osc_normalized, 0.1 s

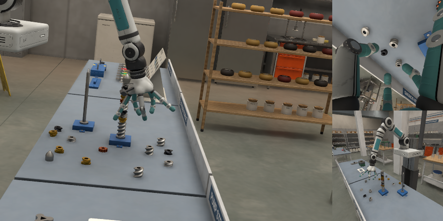R 614 78 176, 27 8 -96, -12 99 5, 66, tips 0 -40 146, 111 -36 131, 24 33 146, -24 33 146, -111 -36 131. Base. Camera 824 -1738 677, -7 97 -25, 99 10 13

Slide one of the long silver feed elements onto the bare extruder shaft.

[0.030, 0.031, -0.098, -0.009, 0.037, -0.055, 0.27, 0.000, -0.061, 0.017, 0.010, -0.004, -0.009, 0.039, 0.045, 0.015, -0.038, 0.045, 0.015, -0.010, -0.004, -0.009, 0.000, 0.000, 0.000]
